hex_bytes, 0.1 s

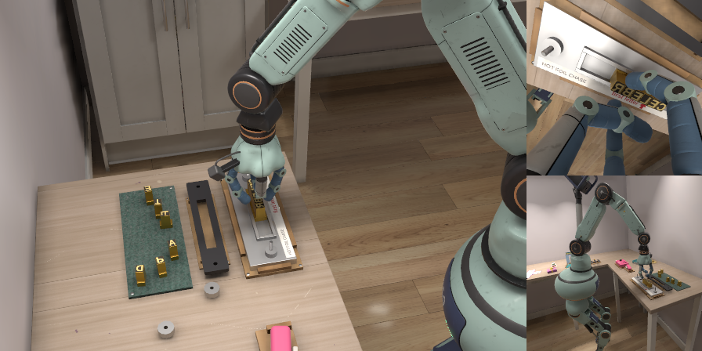R -12 843 913, 0 100 1, -18 -1 98, 33, tips 0 28 103, 20 11 147, -20 12 147. Base. Camera 922, 0 65 76, 100 0 0

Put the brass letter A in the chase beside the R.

8CE7B77ED7F98029C0C43800800800800800800800800800800800800
